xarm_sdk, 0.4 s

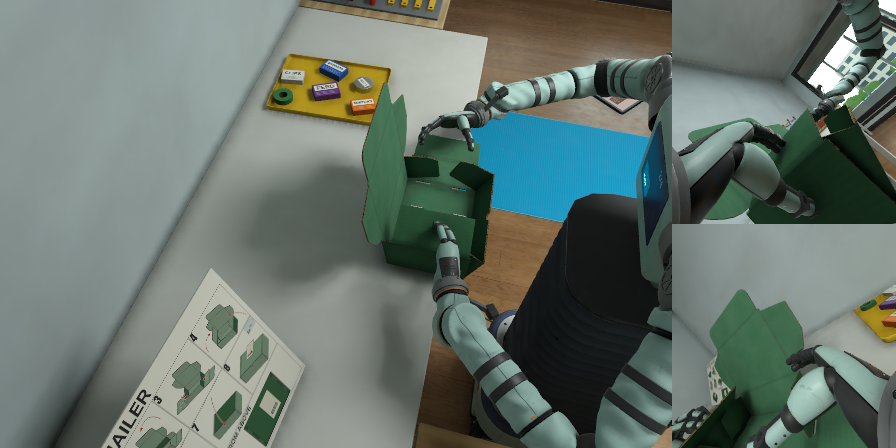R 479 -160 912, -1 100 -7, 100 1 0, 81, tips 13 -15 101, 18 94 102, 3 94 103. L 446 101 881, 25 -70 -67, -23 63 -74, 73, tips 12 3 105, 18 -82 105, 3 -82 105. Base. Camera 485 774 1812, 15 -58 -80, -96 -27 1
right.set_servo_cartesian([479.5, -160.4, 912.4, 178.3, -85.9, 92.1])
right.set_gripper_position(850)
right.move_thumb(12.8, -14.9, 100.9)
right.move_index(17.8, 93.7, 101.5)
right.move_middle(3.3, 94.0, 102.8)
left.set_servo_cartesian([446.4, 101.5, 881.0, -132.1, -0.1, -160.0])
left.set_gripper_position(766)
left.move_thumb(12.4, 3.3, 104.6)
left.move_index(17.6, -82.0, 105.2)
left.move_middle(3.5, -82.0, 105.4)
base.move(0.0, 0.0, 0.0)

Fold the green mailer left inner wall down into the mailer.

right.set_servo_cartesian([470.1, -135.2, 910.5, 204.7, -89.0, 66.6])
right.set_gripper_position(844)
right.move_thumb(11.9, -30.5, 89.8)
right.move_index(17.8, 109.1, 90.5)
right.move_middle(3.3, 110.4, 91.0)
left.set_servo_cartesian([446.7, 101.5, 880.2, -132.2, -0.1, -160.0])
left.set_gripper_position(745)
left.move_thumb(13.0, 4.0, 103.9)
left.move_index(17.0, -78.2, 106.3)
left.move_middle(3.7, -81.8, 104.8)
